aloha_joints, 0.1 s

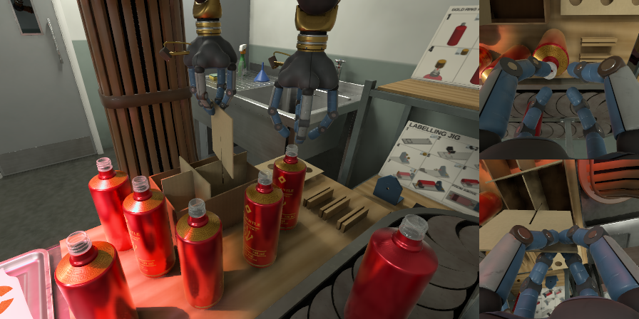R joints 27 56 -113 114 48 -86 -29, 425 45 307, 3 1 -100, -57 82 0, 4, tips 0 -13 177, 12 0 176, 0 11 177, -12 0 177. L joints 46 52 -98 94 51 -86 10, 634 165 287, 0 0 -100, -74 67 0, 42, tips 0 31 179, 30 0 179, 0 -31 179, -31 0 178. Torso joints 689. Base. Camera 1022 -260 519, -73 48 -49, 54 84 1
[0.811, 0.907, -1.714, 1.641, 0.895, -1.500, 0.170, 0.21, 0.000, 0.031, 0.179, 0.030, 0.000, 0.179, 0.000, -0.031, 0.179, -0.031, 0.000, 0.178, 0.477, 0.971, -1.965, 1.994, 0.836, -1.500, -0.512, 0.02, 0.000, -0.013, 0.177, 0.012, 0.000, 0.176, 0.000, 0.011, 0.177, -0.012, 0.000, 0.177, 0.689, 0.000, 0.000, 0.000]

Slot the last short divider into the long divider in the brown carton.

[0.811, 0.907, -1.713, 1.640, 0.895, -1.500, 0.170, 0.21, 0.000, 0.031, 0.179, 0.031, 0.000, 0.179, 0.000, -0.031, 0.179, -0.031, 0.000, 0.178, 0.481, 0.954, -1.989, 1.965, 0.809, -1.471, -0.520, 0.00, 0.000, -0.001, 0.170, -0.004, 0.005, 0.166, 0.001, -0.007, 0.166, 0.006, -0.004, 0.165, 0.689, 0.000, 0.000, 0.000]
